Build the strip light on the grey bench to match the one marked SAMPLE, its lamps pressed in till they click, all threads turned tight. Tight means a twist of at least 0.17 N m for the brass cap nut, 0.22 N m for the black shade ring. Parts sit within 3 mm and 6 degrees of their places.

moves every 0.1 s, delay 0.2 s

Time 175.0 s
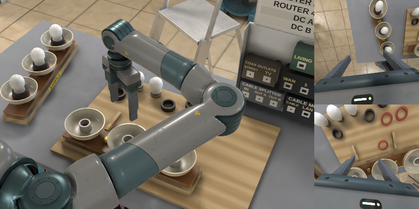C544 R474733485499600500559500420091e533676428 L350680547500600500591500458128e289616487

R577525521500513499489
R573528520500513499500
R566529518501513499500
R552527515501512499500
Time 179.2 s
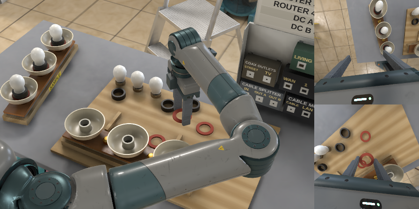C544 R514731475501600501533501406057e548678397 L350680547500600500591500458128e289617487

R488512435
R490515450e504504459
R493512468e502502474
R496508482
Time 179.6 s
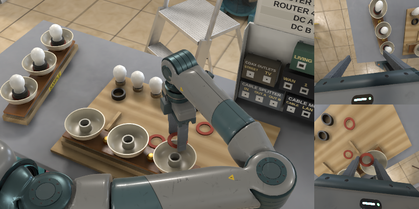C544 R510732450501600501533501406057e552679377 L350680547500600500591500458128e289617487

R498504492
hold
hold
hold
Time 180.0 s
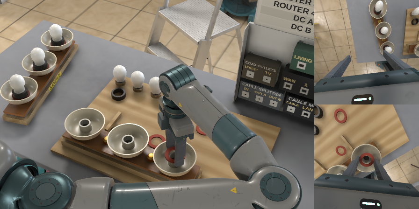C544 R509735442500600500533500406057e552679370 L350680547500600500591500458128e289617487

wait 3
R499500500
R499501501
R499502501
R499504500
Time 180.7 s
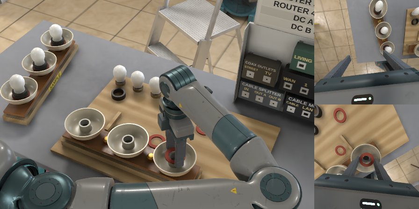C544 R509736442500600500533500406057e552680370 L350680547500600500591500458128e289617487

R499505500
R499506499
R500506499
R500507499
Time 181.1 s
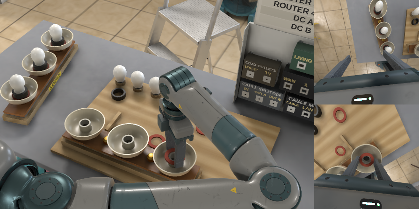C544 R508737442500600500533500406057e552680370 L350680547500600500591500458128e289617487

R500507499
R499507499
R499507499
R499507499
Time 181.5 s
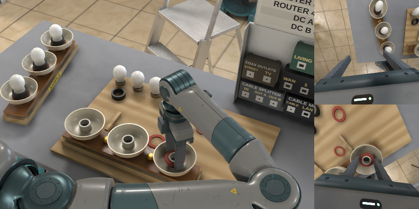C544 R509739442500600500533500406057e552681370 L350680547500600500591500458128e289617487

R499506499
R500506499
R500505499
hold
